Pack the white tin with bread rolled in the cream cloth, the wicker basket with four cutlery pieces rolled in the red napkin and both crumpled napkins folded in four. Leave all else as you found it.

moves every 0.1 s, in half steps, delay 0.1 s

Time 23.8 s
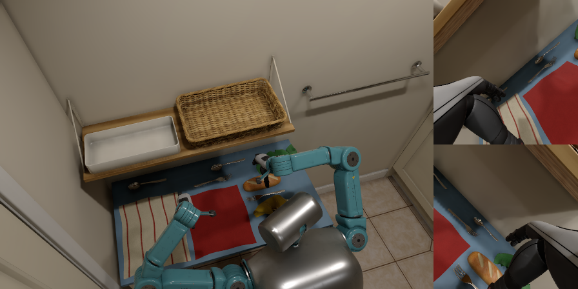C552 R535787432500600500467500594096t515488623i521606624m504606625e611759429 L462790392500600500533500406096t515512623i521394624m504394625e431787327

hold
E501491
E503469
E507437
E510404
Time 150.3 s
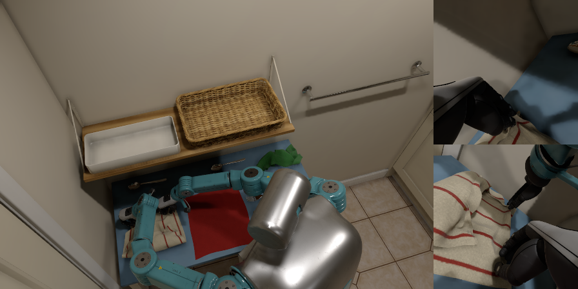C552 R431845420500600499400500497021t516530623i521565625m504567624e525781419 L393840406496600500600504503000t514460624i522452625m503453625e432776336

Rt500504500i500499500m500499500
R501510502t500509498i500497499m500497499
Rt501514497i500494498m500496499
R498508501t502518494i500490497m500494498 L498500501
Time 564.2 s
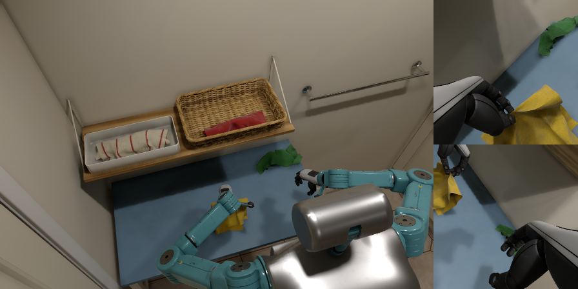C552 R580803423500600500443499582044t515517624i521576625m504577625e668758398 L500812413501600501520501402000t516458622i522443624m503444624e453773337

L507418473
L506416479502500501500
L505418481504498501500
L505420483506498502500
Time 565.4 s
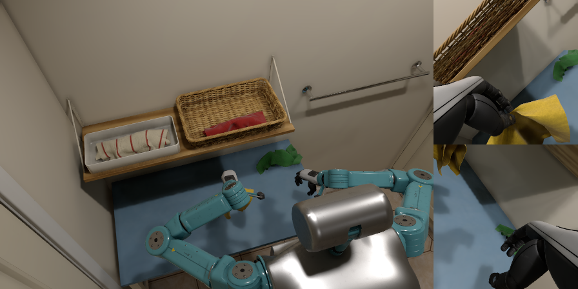C552 R580803423500600500443500582044t515517624i521576625m504577625e668758398 L503766404497599513523513404000t516458622i522443624m503444624e448750349

hold
L500500500500500500500
hold
R500500500
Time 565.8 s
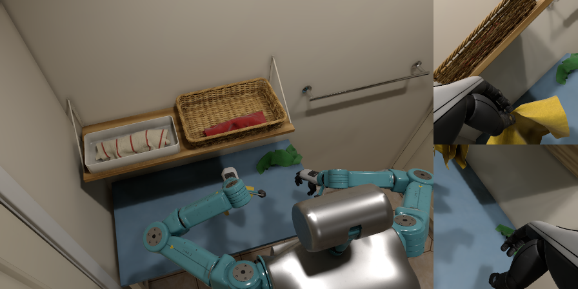C552 R580803423500600500443500582044t515517624i521576625m504577625e668758398 L503763404497599514523514404000t516458622i522443624m503444624e447748349

R500498500 L500496500
R500490500e499500496 L500490500e504498501
R500480500e498496491 L500480500e506494500
R501472498e497488489 L500470500e507484496
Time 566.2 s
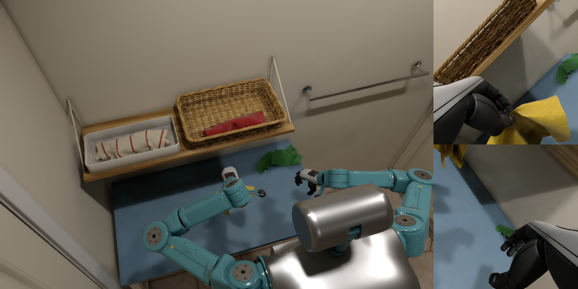C552 R580802424500600500443499582044t515517624i521576625m504577625e668757397 L503762404497599514523514404000t516458622i522443624m503444624e448748349

R501464498e497478489 L501462498e508474494
R500454500e497472489 L500454500502500501500e507468496
R500446500e496468491 L500448500e509464498
R500450500e496466493 L500450500e509462498
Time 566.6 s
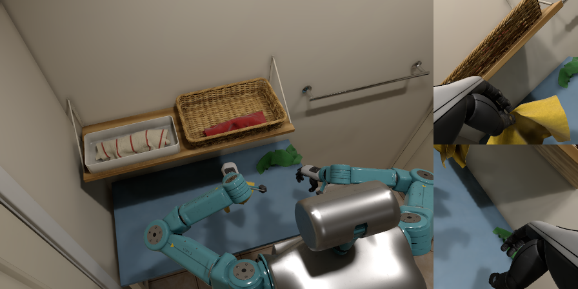C552 R580793423500600500443499582044t515517624i521576625m504577625e667752395 L503753404497599514523515404000t516458622i522443624m503444624e450741349

R500456500e496466493 L500456500e507464496
R500462500e496468491 L500464500e506466493
R500460500e498466491 L500462500e506464493
R500458500e498464493 L500458500e505462495
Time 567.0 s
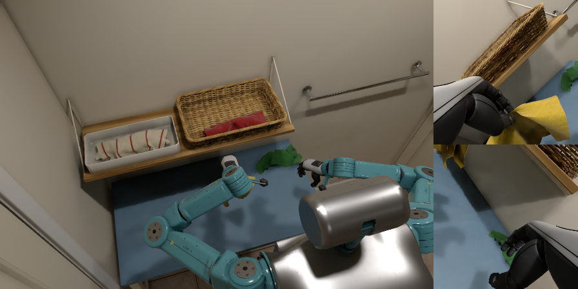C552 R580783423500600500444500583044t515517624i521576625m504577625e667744393 L503744404497599514523515404000t516458622i522443624m503444624e451733348

R500460500e498464493 L500458500e505464495
R500458500e498464493 L500458500e505462497
R500460500e498466493 L500460500e505462497
R500462500e498466493 L500460500e505464497
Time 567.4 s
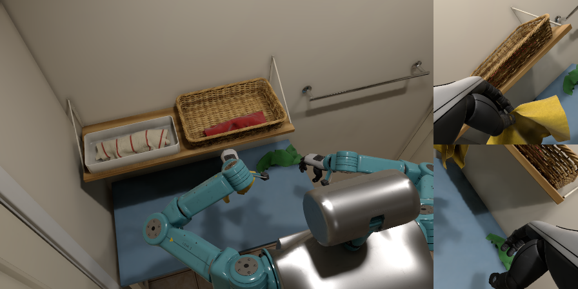C552 R580774423500600500443499582044t515517624i521576625m504577625e666737392 L503734404497599514523515404000t516458622i522443624m503444624e452726347

R500462500e498466493 L500462500e505466495
R500458500e497464495 L500458500e505464497
R500460500e497466495 L500460500e505464497
R500462500e497466495 L500462500e505464497
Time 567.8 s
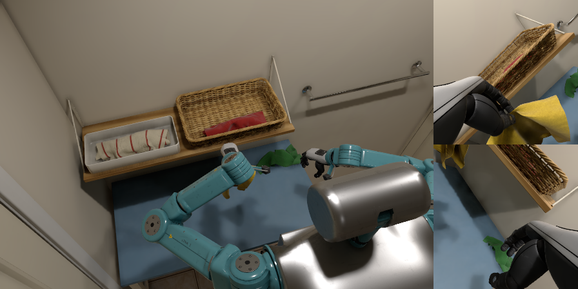C552 R580766423500600500443499582044t515517624i521576625m504577625e666730390 L503726404497599514523515404000t516458622i522443624m503444624e453718346

R500460500e497466495 L500460500e505464497
R500460500e497466495 L500460500e505464497
R500462500e497466495 L500462500e505464497
R500462500e497466495 L500462500e504466499
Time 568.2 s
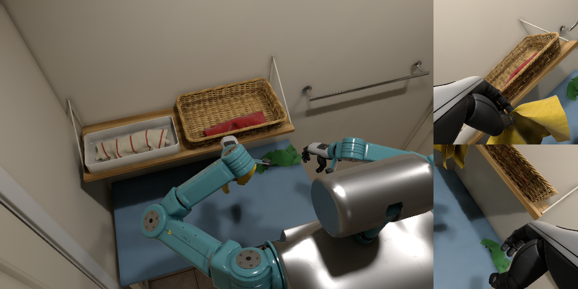C552 R580758423500600500443500582044t515517624i521576625m504577625e665722389 L503718404497599514523515404000t516458622i522443624m503444624e454711346

R499462502e497466495 L499462502e504466499
R499458502e495466495 L499458502e506464502
R500458500e495466495 L500458500e506464500
R501460498e495468495 L500458500e506466500
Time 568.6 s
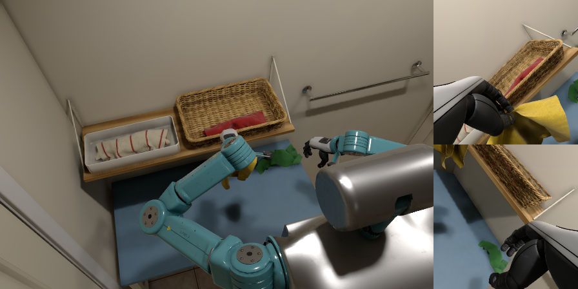C552 R580749424500600500443500582044t515517624i521576625m504577625e665715388 L503709404497599514523515404000t516458622i522443624m503444624e455703346

R500462500e495470495 L500462500e506468500
R500466500e496472493 L500468500e507472498
R500476500e496476491 L500476500e505478495
R500486500e496490493 L500486500e505490495
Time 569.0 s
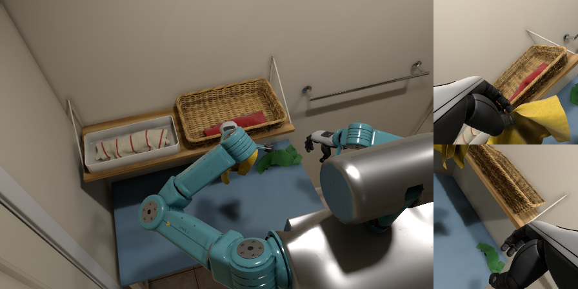C552 R580742423500600500443500582044t515517624i521576625m504577625e664709387 L503702404497599514523515404000t516458622i522443624m503444624e456697345

Re495502495 Le506500502
hold
hold
hold
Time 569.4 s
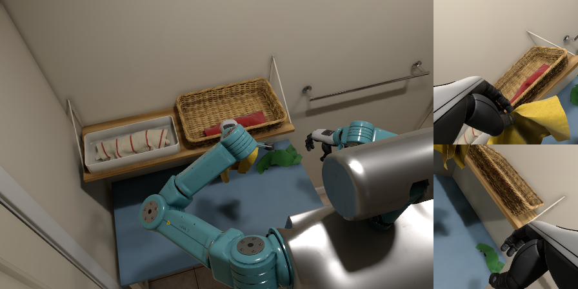C552 R580741423500600500443500582044t515517624i521576625m504577625e664710386 L503701404497599514523515404000t516458622i522443624m503444624e457698345

hold
hold
hold
hold
L500500500498500499500
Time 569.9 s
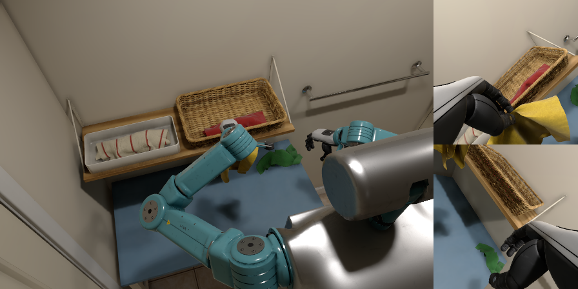C552 R580741423500600500443500582044t515517624i521576625m504577625e664710386 L503701404497599514523515404000t516458622i522443624m503444624e457698345

hold
L500494500
L500478500e494474507
L499464502502498501500e489456511
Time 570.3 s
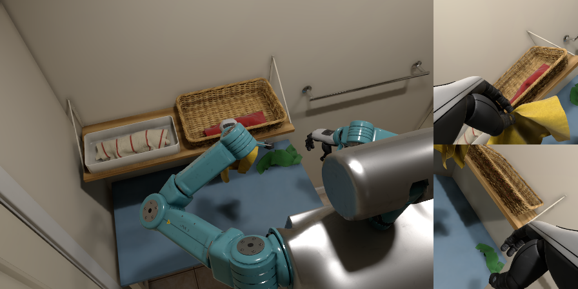C552 R580741423500600500443499582044t515517624i521576625m504577625e664709386 L503699404497599513523514404000t516458622i522443624m503444624e456696346

L498458506e488448513
L497460510e489450511
L496460513e490448507
L494462515502498501500e492450506
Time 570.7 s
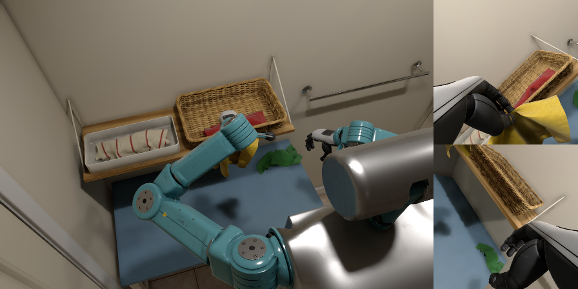C552 R580741423500600500443499582044t515517624i521576625m504577625e664710386 L502691406496599514524515404000t516458622i522443624m503444624e454685348

L493464517e493454504
L492468521502498501500e493454502
L491474525504500501500e492458498
L489478532e494468498
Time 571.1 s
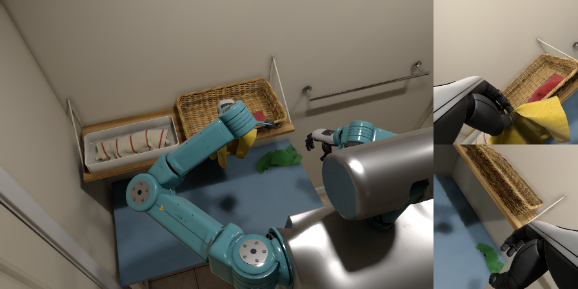C552 R580741423500600500443500582044t515517624i521576625m504577625e664710386 L500683411495599516525517405000t516458622i522443624m503444624e452675348

L482482549506500502500e503480505
L475484568508500502500
L470488587510500503500
L464490600512500501500
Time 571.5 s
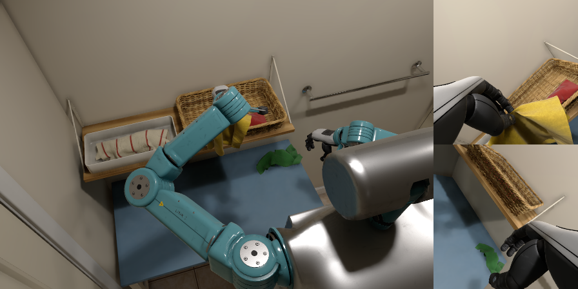C552 R580741423500600500443499582044t515517624i521576625m504577625e664709386 L496680424494598520524521405000t516458622i522443624m503444624e454673350

L463492604512500501500
L464496600510500503500
L467500595510500503500
L469502591510500503500
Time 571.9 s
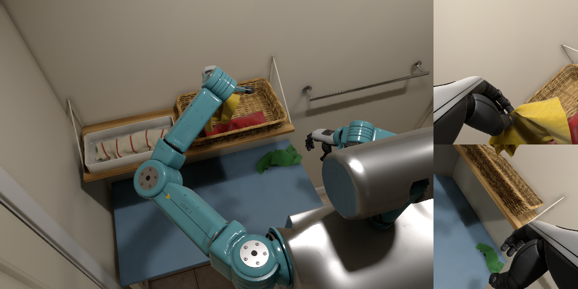C552 R580741423500600500443499582044t515517624i521576625m504577625e664709386 L488679445493596526524527407000t516458622i522443624m503444624e459673356

L469506589508500502500
L468508585508500502500
L472510577508500502500
L475510568
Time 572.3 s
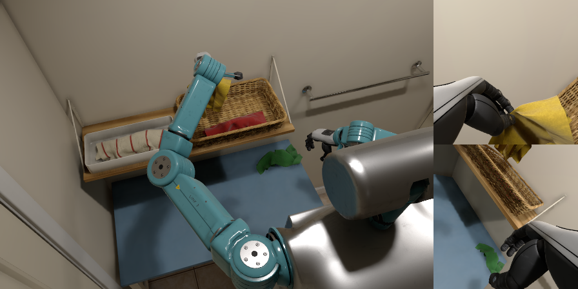C552 R580741423500600500443499582044t515517624i521576625m504577625e664709386 L482681463492595530524531408000t516458622i522443624m503444624e467672363

L481512555506500502500
L487512540
L491514526
L493516517
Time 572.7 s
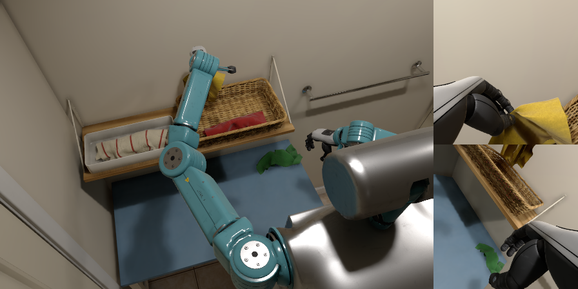C552 R580741423500600500443499582044t515517624i521576625m504577625e664709386 L478683472491594532523533409000t516458622i522443624m503444624e473670367

L497522512
L498526508
L498528508
L496528505
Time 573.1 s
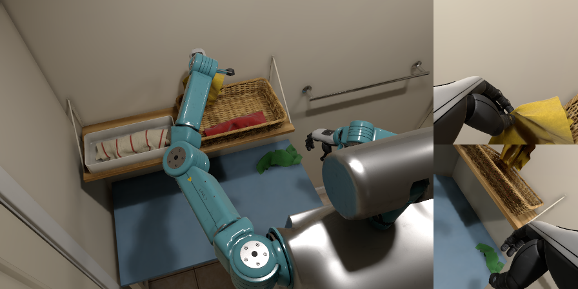C552 R580741423500600500443499582044t515517624i521576625m504577625e664709386 L478688474491594533523534409000t516458622i522443624m503444624e474673368

L497530503
L499530502
L499530502
L499528502
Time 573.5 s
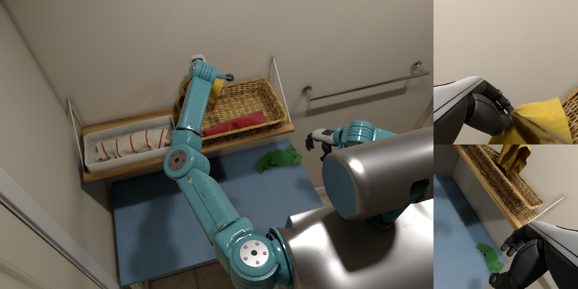C552 R580741423500600500443500582044t515517624i521576625m504577625e664709386 L477695475491594533523534409000t516458622i522443624m503444624e474676367

L498516499
hold
L500500500
hold
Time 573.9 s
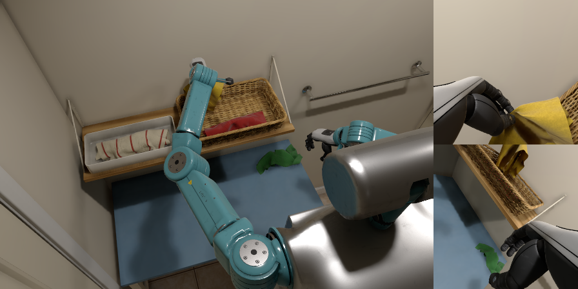C552 R580741423500600500443499582044t515517624i521576625m504577625e664709386 L477697475491594533523534409000t516458622i522443624m503444624e474677367

hold
hold
hold
hold
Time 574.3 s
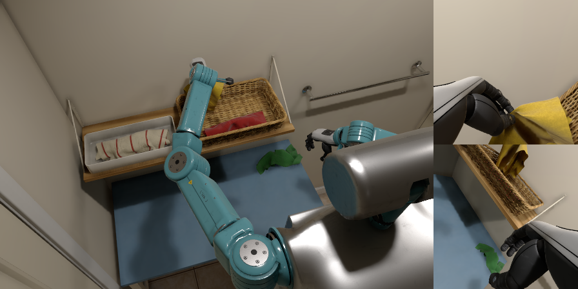C552 R580741423500600500443500582044t515517624i521576625m504577625e664709386 L477697475491594533523534409000t516458622i522443624m503444624e474677367

hold
hold
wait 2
L496506499
L490512499498500499500
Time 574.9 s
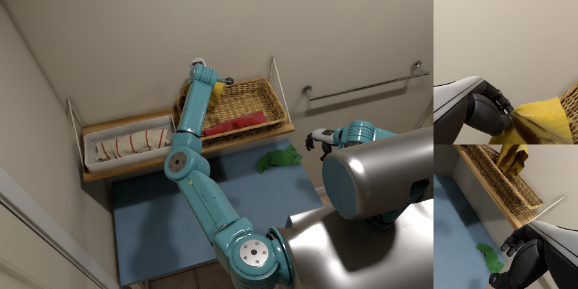C552 R580741423500600500443499582044t515517624i521576625m504577625e664709386 L477697475491594533523534409000t516458622i522443624m503444624e474677367

L490516499
L492516500
L494518500498500499500
L496516501
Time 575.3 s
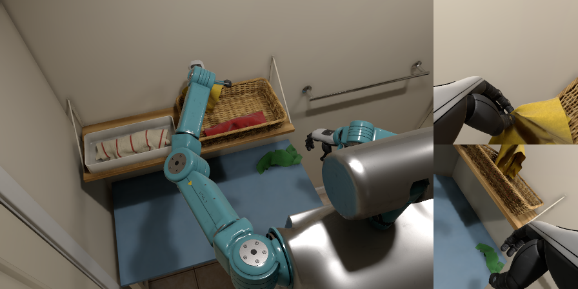C552 R580741423500600500443500582044t515517624i521576625m504577625e664709386 L475700475492594532523533408000t516458622i522443624m503444624e474678367

L498516499498500499500
L498518499
L500520500498500499500
L502522501
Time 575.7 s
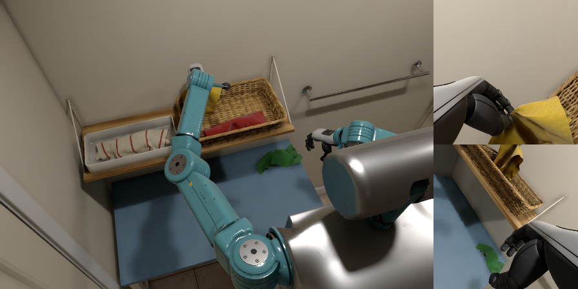C552 R580741423500600500443499582044t515517624i521576625m504577625e664709386 L475704475492595530524531408000t516458622i522443624m503444624e474680367

L510522501498500499500
L517522499498500499500
L521522498498500499500
L522522496496500499500
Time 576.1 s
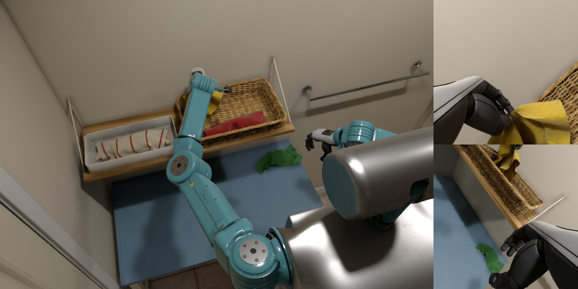C552 R580741423500600500443500582044t515517624i521576625m504577625e664709386 L477709474493595529524530408000t516458622i522443624m503444624e475682367

L521520493496500499500
L522520489496500499500e497508497
L523520486494500498500e495506496
L521518483494500498500
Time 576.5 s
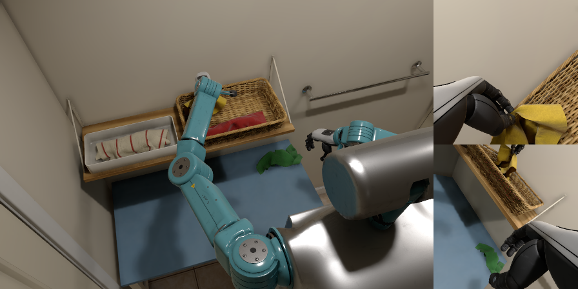C552 R580741423500600500443500582044t515517624i521576625m504577625e664710386 L482713472493596526524527407000t516458622i522443624m503444624e475684366

L520518481494500498500
L519520478494500498500
L517522476492500498500
L518520474492500498500
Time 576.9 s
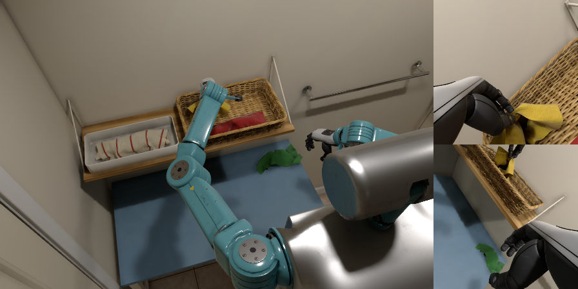C552 R580741423500600500443499582044t515517624i521576625m504577625e664710386 L486717468494597522524523406000t516458622i522443624m503444624e474687365

L516520473492500498500
L514518473494500498500
L513516475496500499500
L513516477496500499500
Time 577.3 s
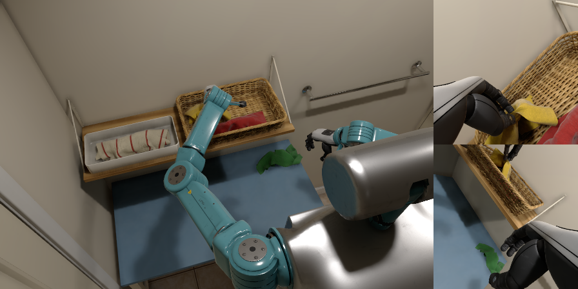C552 R580741423500600500443499582044t515517624i521576625m504577625e664710386 L489721462495598518524518405000t516458622i522443624m503444624e471690362

L510514478496500499500
L508512479496500499500
L507512481496500499500
L507510483
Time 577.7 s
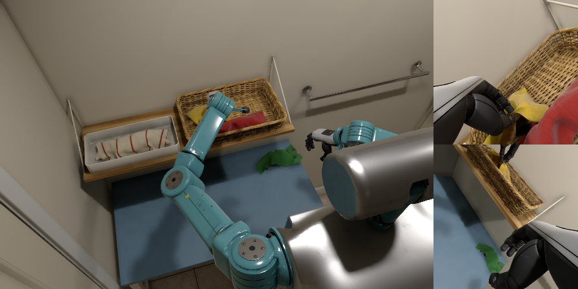C552 R580741423500600500443500582044t515517624i521576625m504577625e664710386 L492724458496599515524516404000t516458622i522443624m503444624e470692360

L507508483498500499500
L506508485498500499500
L506510485
L506508487498500499500
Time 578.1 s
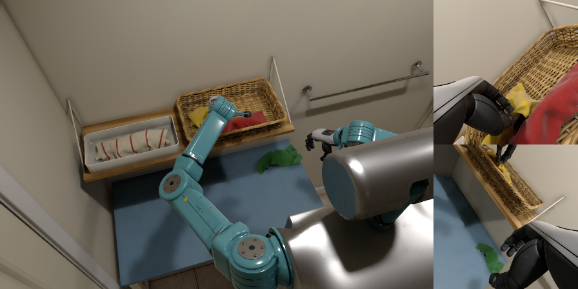C552 R580741423500600500443500582044t515517624i521576625m504577625e664710386 L493726454496599514524514404000t516458622i522443624m503444624e468694359

L505504491
hold
hold
hold
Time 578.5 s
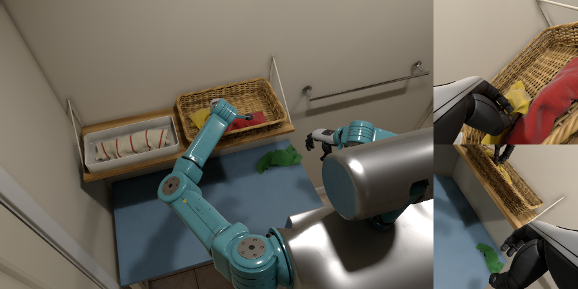C552 R580741423500600500443499582044t515517624i521576625m504577625e664710386 L494727453496599513524514404000t516458622i522443624m503444624e468694358

hold
L499488504
R502500499 L496478507
R503500497 L495470509e500478508
R501502496 L495470509e500478508
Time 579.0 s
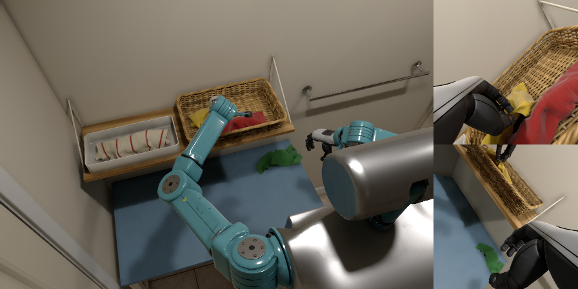C552 R581741423500600500443500582044t515517624i521576625m504577625e664709386 L493723454497599513524514404000t516458622i522443624m503444624e468692359

R501502496 L495468509e502480509
R502500494 L496466507500498500500e502480509
R502500494 L496460507
R502500494 L496460505
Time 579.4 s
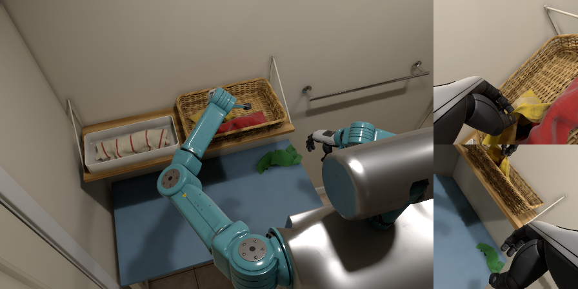C552 R581741422500600500443499582044t515517624i521576625m504577625e665710385 L492716455496599513525514404000t516458622i522443624m503444624e468687361

L496454501
R503500497 L496450499
R504502495 L494438498
R502502494 L495428496498500499500
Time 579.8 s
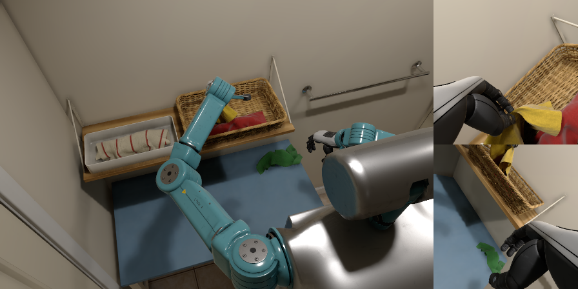C552 R581741421500600500443499582044t515517624i521576625m504577625e665710385 L491705456496599513525514404000t516458622i522443624m503444624e468682362

R502500494 L495422495
R504500495 L494420492498500499500
R504502495 L494426490496500499500
R502502492 L495438488496500499500
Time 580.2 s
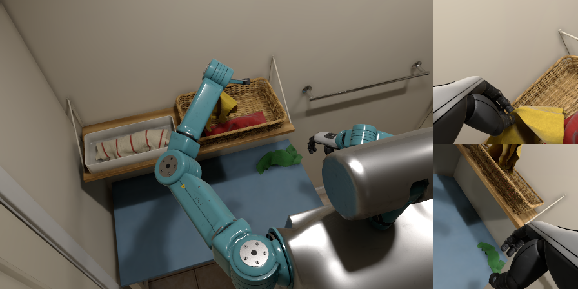C552 R582741420500600500443499583044t515517624i521576625m504577625e666710384 L490689454497599512525512404000t516458622i522443624m503444624e469674364

R502500492 L496458484496500499500
R504500495 L498476479496500499500
R502502494 L501488461496500499500
R502502492 L507494444496500499500e469502477
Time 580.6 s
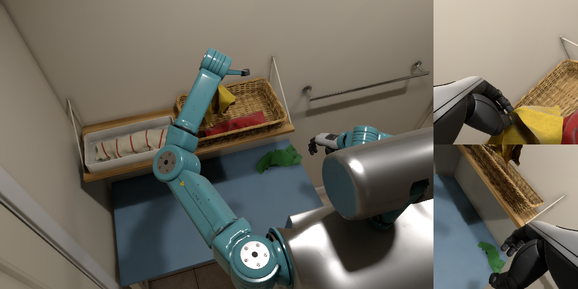C552 R583741419500600500443500582044t515517624i521576625m504577625e667710384 L490682447498600509525509404000t516458622i522443624m503444624e467671363

R502500492 L512498427494500498500
R502500494 L516498419494500498500
R504500495 L519498418494500498500
R504502495 L520500420494500498500
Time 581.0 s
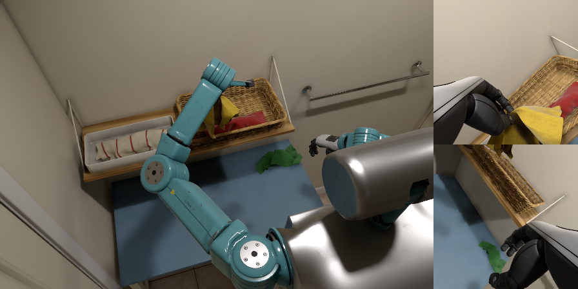C552 R583741417500600500443499582044t515517624i521576625m504577625e667710383 L493682432499600506525506403000t516458622i522443624m503444624e460673357

R504500495 L517500430494500498500
R502500494 L515504438494500498500e477492477
R501500496 L515510446494500498500e476484475
R501502496 L513520452e475486472
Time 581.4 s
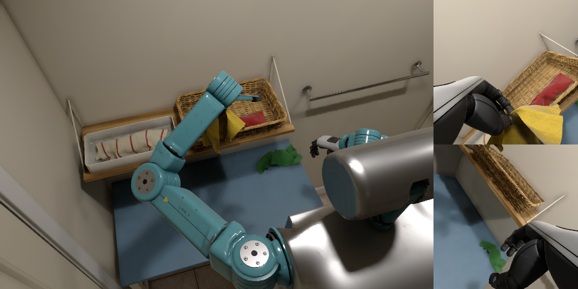C552 R583742416500600500443499582044t515517624i521576625m504577625e668710382 L496683419499600503525503403000t516458622i522443624m503444624e455672352

R501502496 L514528456496500499500e476490473
R504502495 L511534460
L511534461496500499500
R501502496 L512540464
